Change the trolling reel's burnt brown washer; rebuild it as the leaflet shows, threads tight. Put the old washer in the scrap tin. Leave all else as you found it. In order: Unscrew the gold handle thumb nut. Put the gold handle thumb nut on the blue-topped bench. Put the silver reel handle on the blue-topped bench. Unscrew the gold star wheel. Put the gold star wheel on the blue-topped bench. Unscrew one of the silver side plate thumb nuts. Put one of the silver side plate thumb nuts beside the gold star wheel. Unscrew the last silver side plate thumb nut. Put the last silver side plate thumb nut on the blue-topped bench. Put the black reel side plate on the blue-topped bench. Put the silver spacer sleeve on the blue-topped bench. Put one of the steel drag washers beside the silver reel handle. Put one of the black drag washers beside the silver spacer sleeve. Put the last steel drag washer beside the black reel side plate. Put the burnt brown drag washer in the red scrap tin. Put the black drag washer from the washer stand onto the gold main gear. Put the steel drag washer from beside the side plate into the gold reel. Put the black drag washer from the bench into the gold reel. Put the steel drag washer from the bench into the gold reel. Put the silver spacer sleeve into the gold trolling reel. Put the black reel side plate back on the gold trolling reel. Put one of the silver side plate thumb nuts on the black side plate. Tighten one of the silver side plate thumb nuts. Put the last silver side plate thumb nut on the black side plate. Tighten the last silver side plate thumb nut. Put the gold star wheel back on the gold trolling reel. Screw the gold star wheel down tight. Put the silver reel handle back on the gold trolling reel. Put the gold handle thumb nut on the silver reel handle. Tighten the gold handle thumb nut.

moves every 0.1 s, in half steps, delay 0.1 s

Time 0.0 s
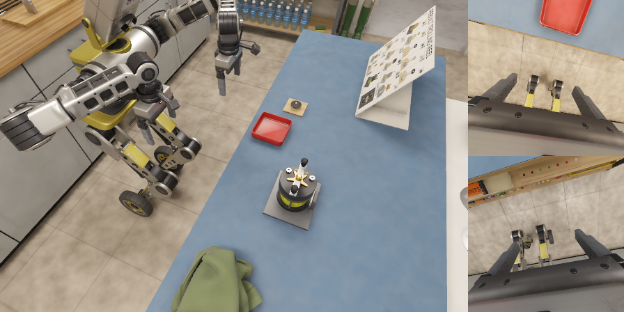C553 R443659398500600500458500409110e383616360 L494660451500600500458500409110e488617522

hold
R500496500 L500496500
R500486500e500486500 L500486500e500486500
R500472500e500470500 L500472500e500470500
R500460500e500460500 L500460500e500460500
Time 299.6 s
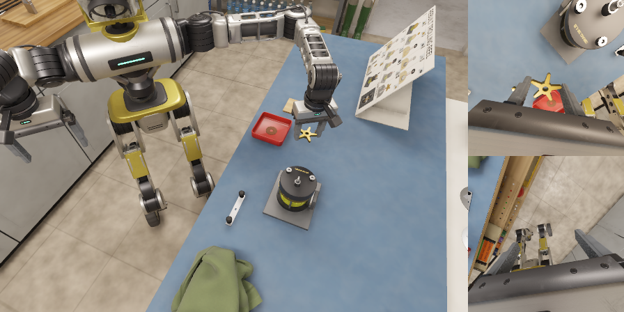C553 R398625351500600500407500464110e329581366 L552664392500600500402500478058e547614465

L487478461500424502500
L488482457500424500500
L486490453500424500500e498488456
L485494448500424500500e496488453
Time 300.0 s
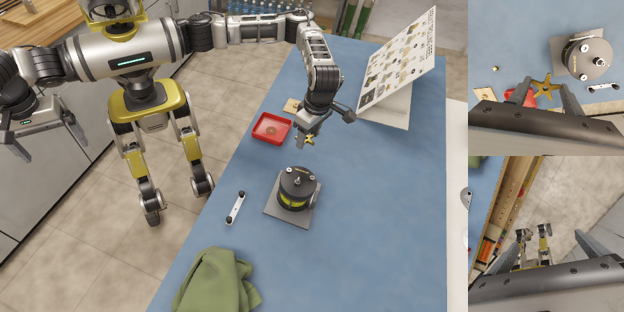C553 R398625351500600500407500464110e329581366 L550659383500600500432500427058e548612456

L485496444498422500500e495490449
L483500442498422500500e491492443
L483500440500424500500e487490441
L483498440500424500500
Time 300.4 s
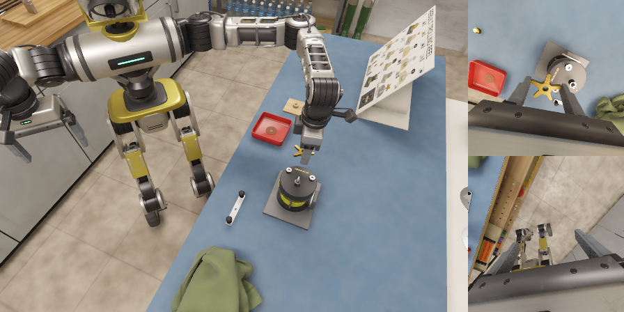C553 R398625351500600500407500464110e329581366 L546659370500600500484500401058e546610444

L483498442500424500500
L485502446500428500500
L488500459498446498500
L492500473498464498500
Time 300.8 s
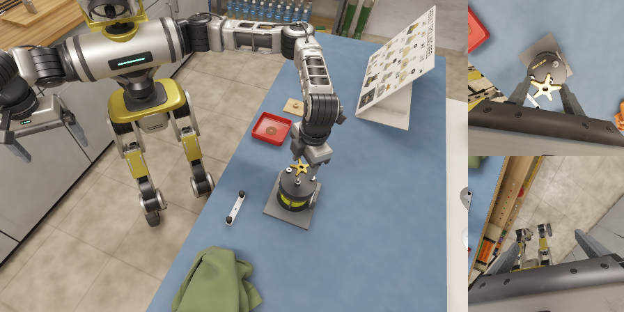C553 R398625351500600500407500464110e329581366 L543659358500600501538501408058e542609431

L497500488498482500500
L498500496
L500500500500500500500
hold
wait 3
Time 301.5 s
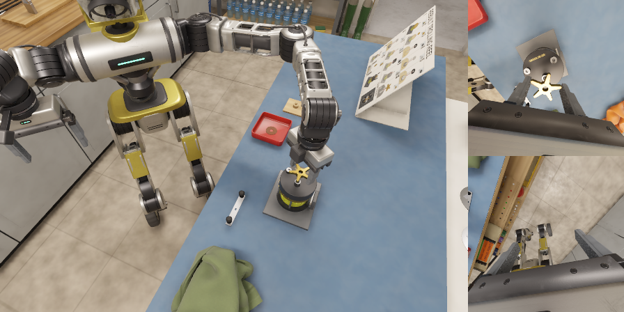C553 R398625351500600500407500464110e329581366 L542659356500600500549500413058e541609428

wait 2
L500512500
L500526500
L500526500
L500516500
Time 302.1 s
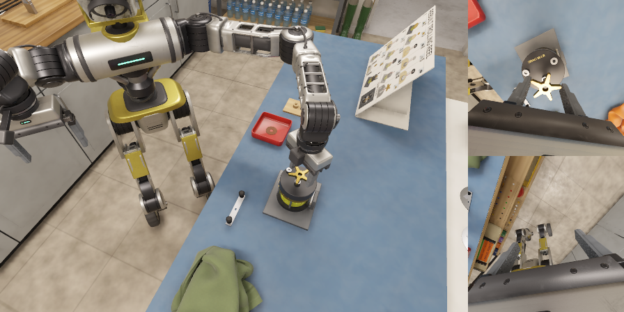C553 R398625351500600500407500464110e329581366 L542663356500600500549500413058e541610428

L500510500
L500510502
L500512502
L500512500
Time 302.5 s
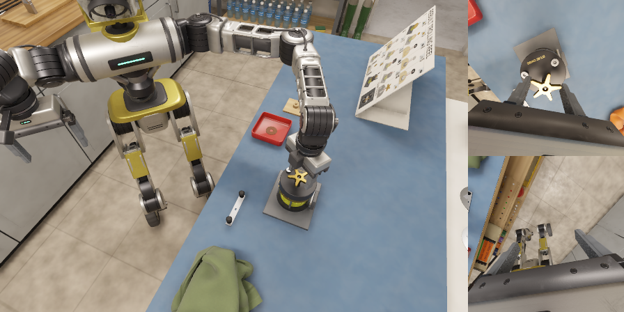C553 R398625351500600500407500464110e329581366 L542665356500600500549500413058e541611428

L500510500
L500508500
L500506500
hold
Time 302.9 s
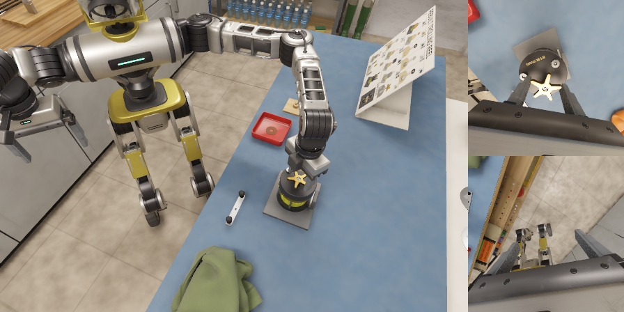C553 R398625351500600500407500464110e329581366 L542667356500600500549499413058e541612428

hold
L502502498502548500500e498498498
L502502496502596500500
L500502496500610500500
L500502496500612500500e498498498
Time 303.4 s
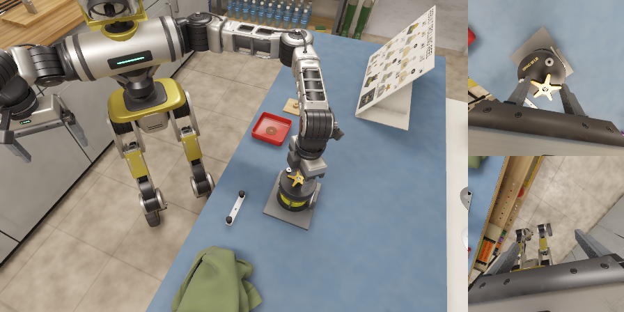C553 R398625351500600500407500464110e328581366 L542667355500600500515500401058e541612428

L500502496500614500500
L498502496500612500500
L498502496500612500500
L498502498500614500500e498498498
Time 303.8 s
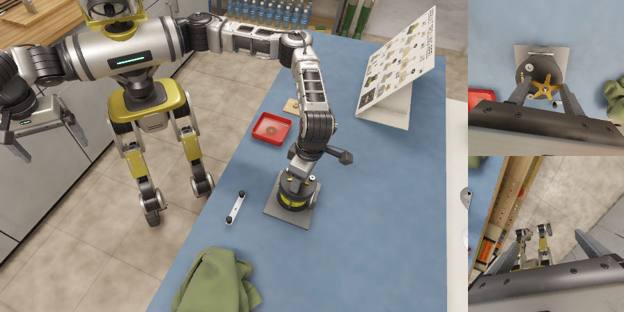C553 R398625351500600500407500464110e328581366 L542667354500600500427500432058e541613426

L496502498500614500500
L496502500500612500500
L496502500500612500500
L498502502500612500500e500500498
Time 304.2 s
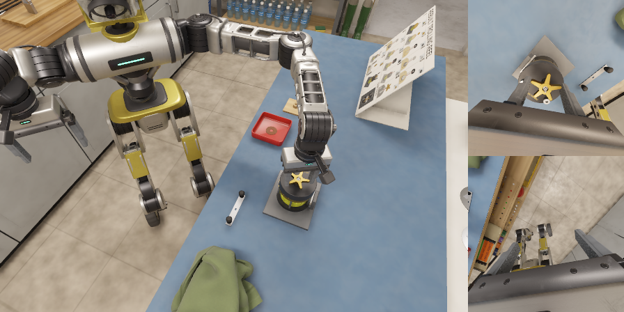C553 R398625351500600500407500464110e329581366 L541667354500600500400500501058e541613426

L498502502500614500500
L498502502500614500500
L498502504500612500500e502500504
L500502504500612500500
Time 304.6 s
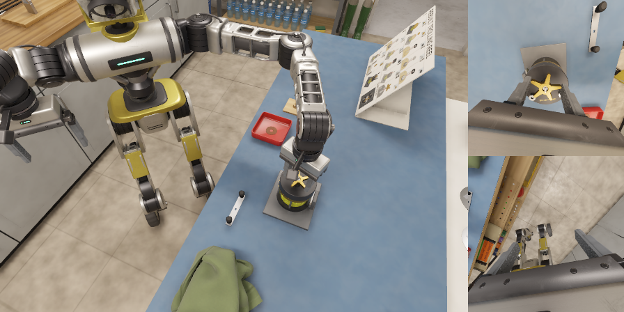C553 R398625351500600500407500464110e329581366 L540667354500600500436500577058e541614426

L500502504500612500500
L502502504500612500500e502500504
L502502504500614500500
L504502504498614500500
